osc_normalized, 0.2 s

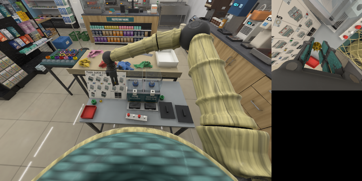R 677 196 285, 0 0 -100, -93 -36 0, 26. Base. Head 1 50. Camera 127 2 844, 64 2 -77, 3 -100 0

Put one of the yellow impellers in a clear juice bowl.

[0.075, -0.188, 0.231, 0.000, 0.000, 0.000, 0.71, 0.000, 0.000, 0.000, 0.000, 0.000]
